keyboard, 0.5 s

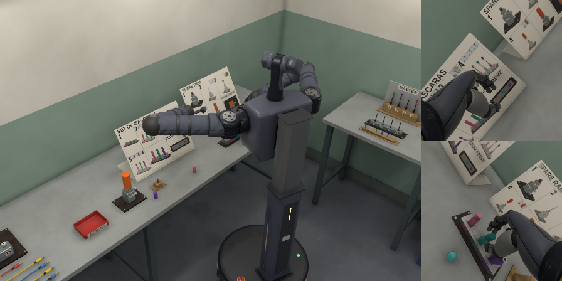R 152 1398 2078, 0 100 -1, -97 0 25, 26, tips 15 26 124, 24 68 126, 6 67 125, -10 40 65, -21 39 59. L -150 1324 1889, 1 100 0, 45 0 -89, 31, tips 15 -24 125, 24 -70 125, 7 -70 125, -10 -41 66, -22 -39 60. Base. Camera 1494, 0 59 81, 100 0 0

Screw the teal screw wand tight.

R> d1 r1 w1 q14 middle 1 0 1 ring 0 0 1
